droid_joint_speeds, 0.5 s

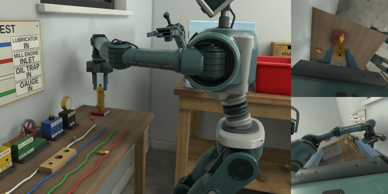R joints 24 42 24 128 -54 80 -16, 323 -201 366, 17 98 -7, 98 -17 -10, 110. L joints 90 0 -84 54 -94 95 -31, 551 -21 125, -1 0 -100, -99 -10 1, 37. Torso joints 384. Base. Camera -19 1129 438, 28 -92 -27, -95 -30 2

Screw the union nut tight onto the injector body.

[0.00, 0.00, 0.00, 0.00, 0.00, 0.00, 0.00, 0.00, 0.02, 0.01, -0.03, 0.03, 0.03, -0.01, -1.74, 0.73, 0.000, 0.000, 0.000, 0.000]
